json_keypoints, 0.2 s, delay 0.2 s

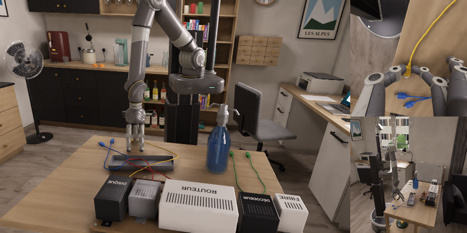R 239 -331 827, -2 -3 -100, 100 -7 -2, 10, tips 0 -17 174, 30 101 173, 0 16 176, -30 103 172. Base. Camera 1277 -368 1354, -91 21 -36, 21 98 4
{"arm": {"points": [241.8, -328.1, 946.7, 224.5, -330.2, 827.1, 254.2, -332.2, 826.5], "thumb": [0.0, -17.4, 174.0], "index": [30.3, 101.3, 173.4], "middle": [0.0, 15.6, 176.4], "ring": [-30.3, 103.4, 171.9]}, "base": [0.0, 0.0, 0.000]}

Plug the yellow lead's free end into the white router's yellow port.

{"arm": {"points": [270.0, -314.7, 1007.4, 259.8, -320.8, 887.6, 279.7, -321.7, 887.6], "thumb": [0.0, 19.2, 152.2], "index": [30.3, 95.4, 175.8], "middle": [0.0, -38.1, 136.2], "ring": [-30.3, 95.4, 175.4]}, "base": [0.2, 0.0, 0.000]}
